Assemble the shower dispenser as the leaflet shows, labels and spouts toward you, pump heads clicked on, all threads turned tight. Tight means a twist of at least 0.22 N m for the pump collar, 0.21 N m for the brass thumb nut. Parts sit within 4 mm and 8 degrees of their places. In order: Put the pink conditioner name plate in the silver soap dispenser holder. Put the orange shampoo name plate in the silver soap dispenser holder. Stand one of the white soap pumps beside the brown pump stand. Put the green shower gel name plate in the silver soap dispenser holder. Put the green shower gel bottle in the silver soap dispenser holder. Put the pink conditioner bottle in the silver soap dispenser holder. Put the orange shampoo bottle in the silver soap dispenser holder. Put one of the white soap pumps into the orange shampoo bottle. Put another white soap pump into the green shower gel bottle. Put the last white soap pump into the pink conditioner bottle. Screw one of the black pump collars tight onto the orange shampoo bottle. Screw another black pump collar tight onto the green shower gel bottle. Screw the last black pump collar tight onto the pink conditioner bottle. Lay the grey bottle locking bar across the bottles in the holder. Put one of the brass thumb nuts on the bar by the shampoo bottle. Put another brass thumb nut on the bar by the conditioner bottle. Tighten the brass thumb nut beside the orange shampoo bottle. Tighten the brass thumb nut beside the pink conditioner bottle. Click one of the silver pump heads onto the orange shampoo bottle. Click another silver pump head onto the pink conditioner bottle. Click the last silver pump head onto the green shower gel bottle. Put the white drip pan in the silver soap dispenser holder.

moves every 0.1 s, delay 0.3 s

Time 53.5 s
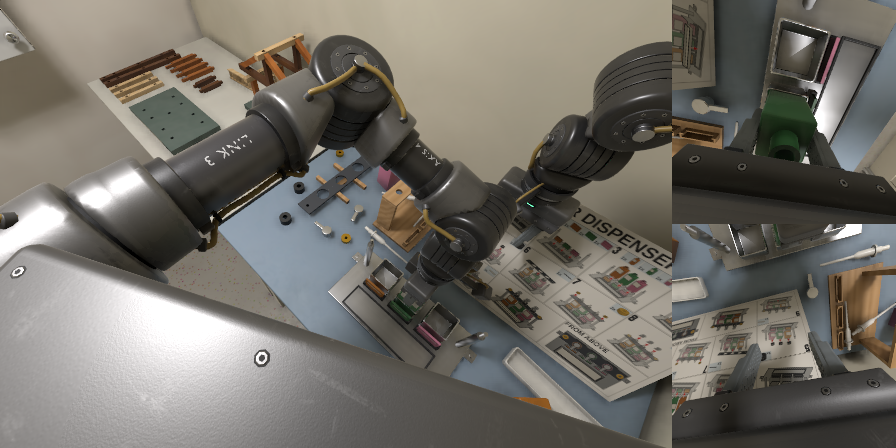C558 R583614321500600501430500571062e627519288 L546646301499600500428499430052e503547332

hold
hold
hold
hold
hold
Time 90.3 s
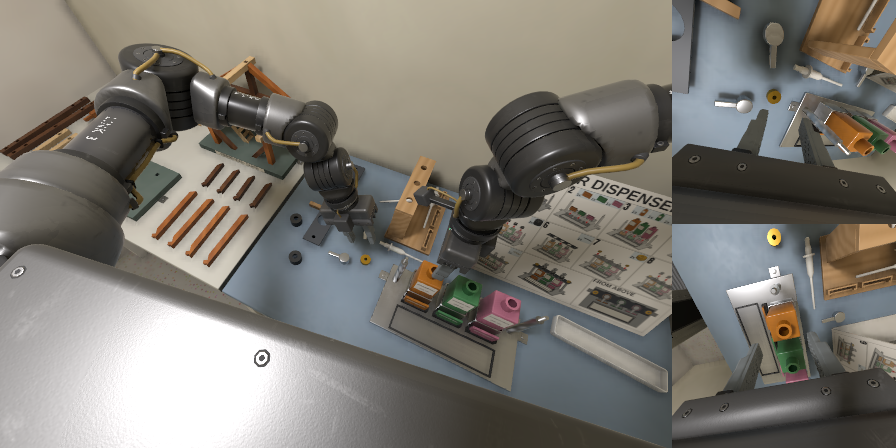C558 R553620308500600500545500589060e606521303 L518642332537591480589460480038e436558355

L511516513473460502497
L511515513473461503500
L510515512473464504497
L509514509478472503500
L506513506484480502497
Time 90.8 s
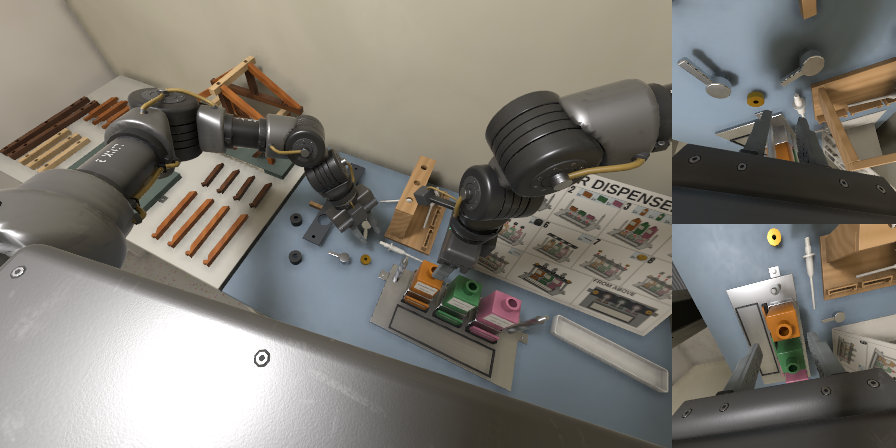C558 R553620308500600500545500589060e606521303 L525650339551582473574474562032e431573351

L503508503492490501500
L501503501497497500497
hold
L500500500500500500497
L501501499
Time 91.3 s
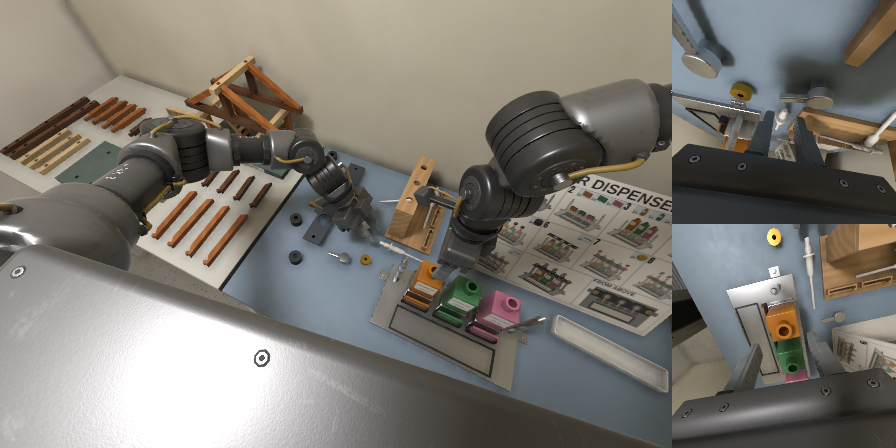C558 R553620308500600500545500589060e606521303 L528655342558576470546500589023e431583347

L506508497501500501500
L512516495502499501500
L513516494
L510513495
L505506497
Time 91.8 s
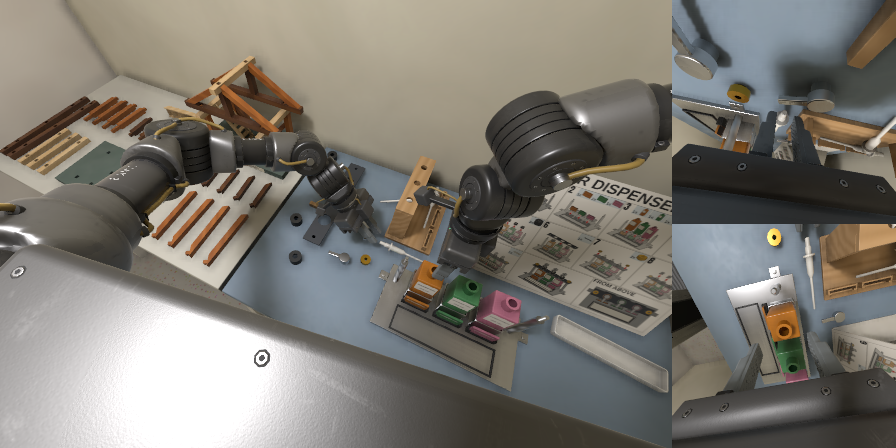C558 R553620308500600500545500589060e607521303 L530658342558576471545500589020e432584347

hold
hold
L500500500
L500500500500500500479
hold
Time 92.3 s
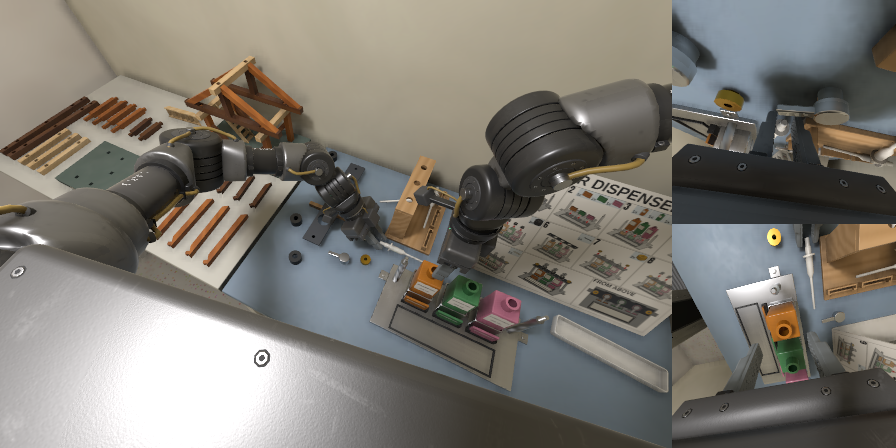C558 R553620308500600500545500589060e606521303 L533662340558577472545499589020e436587346

hold
hold
hold
hold
R512490496 L491487505
R525480492 L481474510
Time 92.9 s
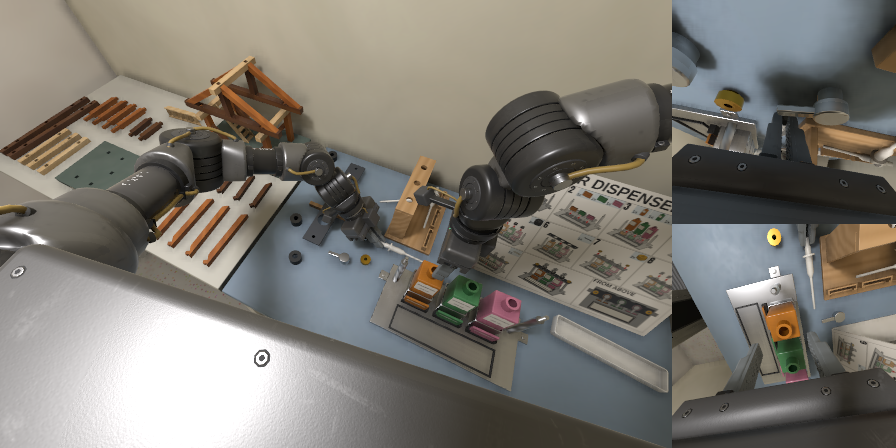C558 R553620308500600500545500589060e606521303 L533662340558577472545499589007e436587346

R536470488 L471461514
R541466486 L467455514500501500500e466467508
R538469488 L472451512503504499500
R530476491 L481453506507507497500
R517487495 L493453499516515493500
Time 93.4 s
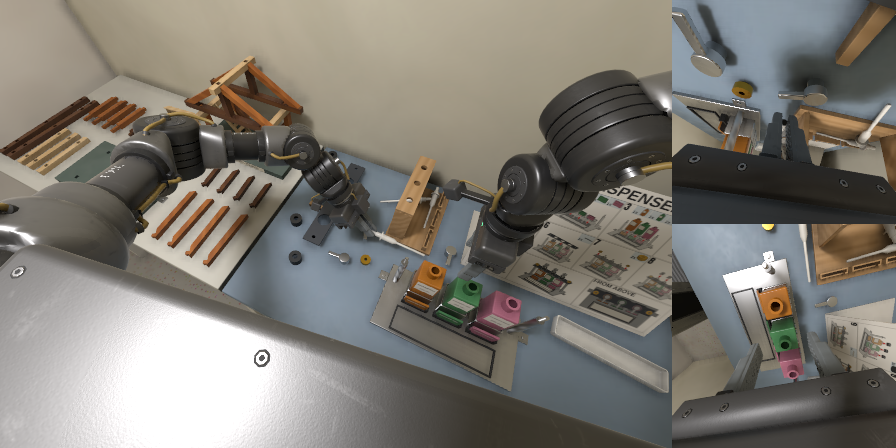C558 R564610304500600500545500589060e616516296 L524651345558577472544499590007e429582348

R506495498 L502453493525522491500
L512450488532528489500
L517448484536530489500
L520447481537531491500e513462509
L520446480538531493500e518458509
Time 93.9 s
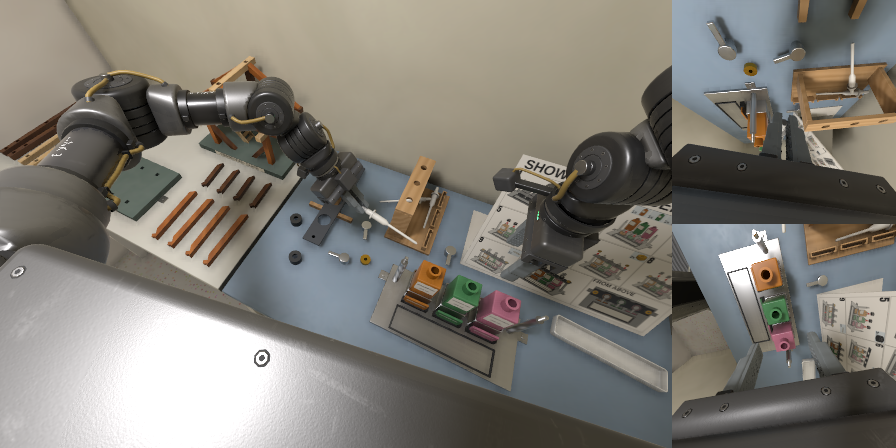C558 R575602301500600500545500589060e628509282 L519626345560577479563470572007e417566351

R500500500e498497501 L520446481538532495500
L521448480538531496500
L524453477538531498500
L527463472538530499500
L534479465539530501500
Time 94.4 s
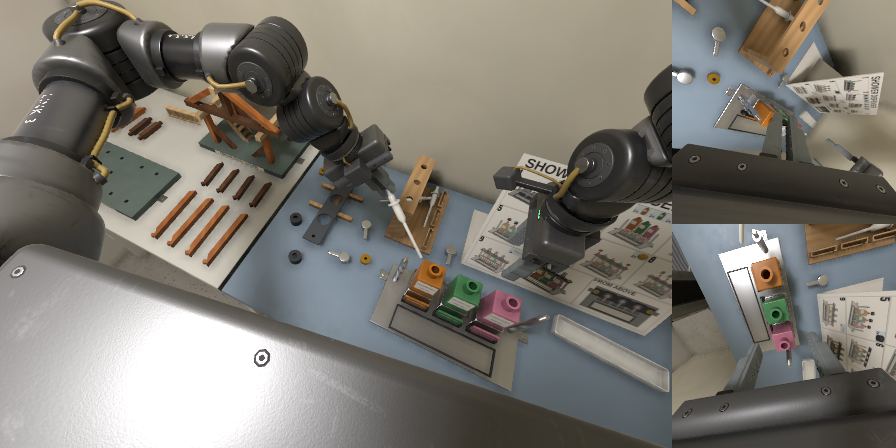C558 R575602301500600500545500589060e627508282 L529598336564577497576436494007e423546355

L538496461539529503500
L538509461537527504500
L533514465533524505500
L524515473525518504500
L515514483516511503500
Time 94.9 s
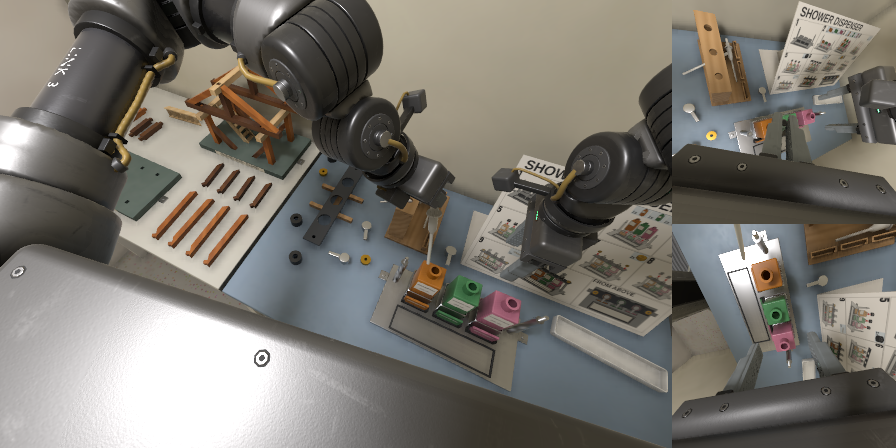C558 R575602301500600500545500589060e627508282 L545586318567573514551468420007e453526353

L506509492508505501500
L501504497
hold
hold
L500505500
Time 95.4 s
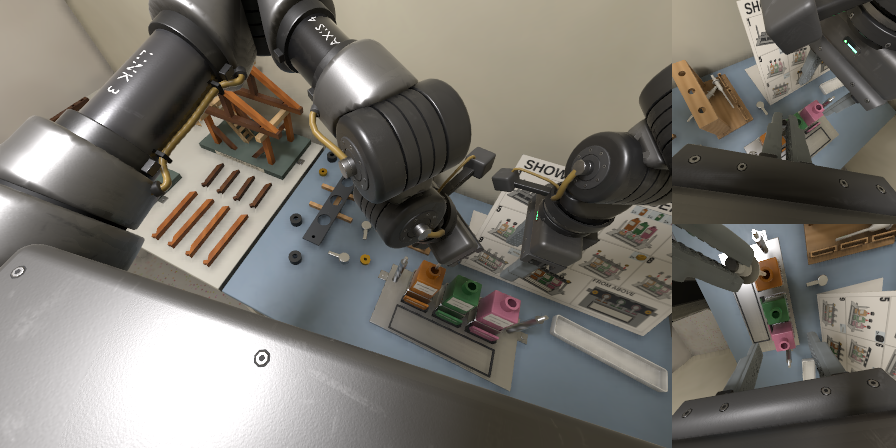C558 R575602301500600500545500589060e627508283 L554593308567570522531500405007e481523344

L501511500499500501500
L500518500
L500522501
L500528500e500527504
L500531500
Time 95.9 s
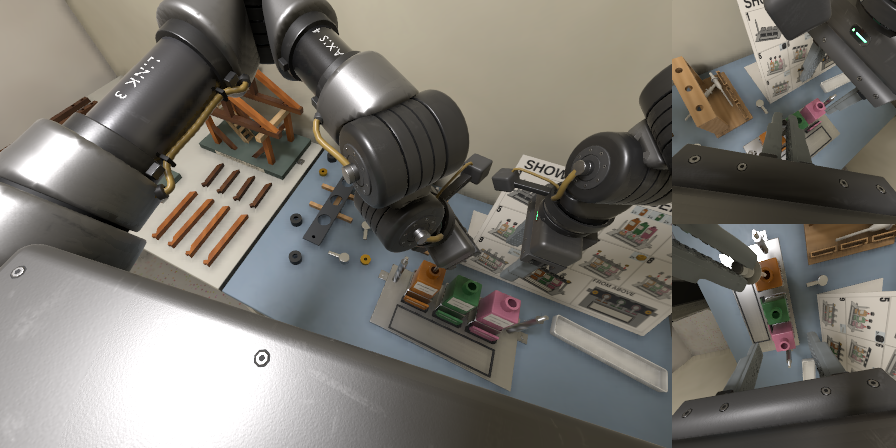C558 R575602301500600500545500589060e627508283 L554596308567571522531500405007e482526344

L499531500
L499529500
L499525500
L499521499
L500518500
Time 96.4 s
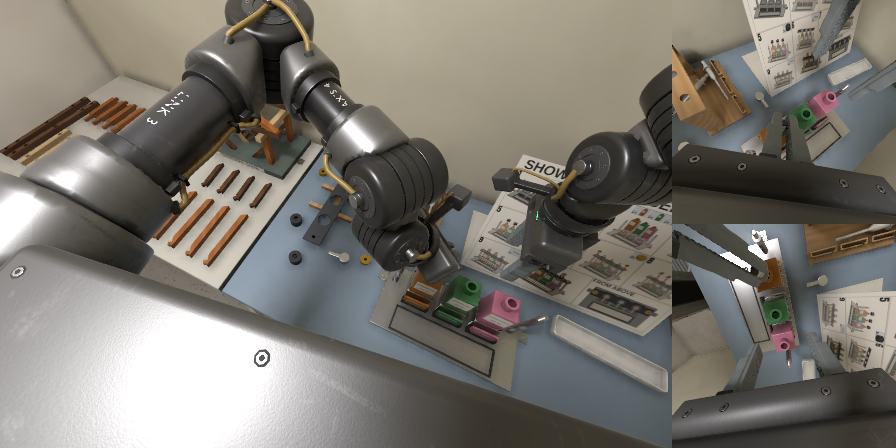C558 R575602301500600500545500589060e627508282 L554611308567571522531500405007e482540346

L500517500
L500515500
L500513500
L500509499
L499506499
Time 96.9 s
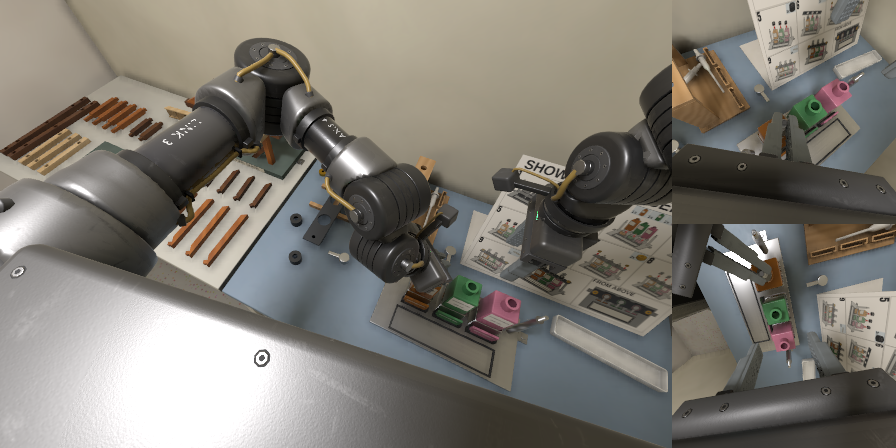C558 R575602301500600500545500589060e627508282 L554621308567571522531500405007e479554347

hold
hold
hold
L500503500500500501513
hold
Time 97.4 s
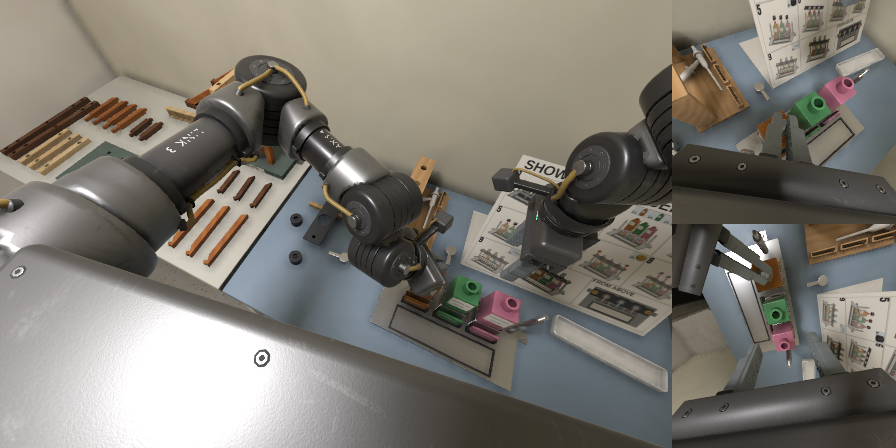C558 R575602301500600500545500589060e627508283 L554624308567570522531500405007e477560348

hold
L500500500499500500500
hold
hold
L498498500
L487490500500501500500
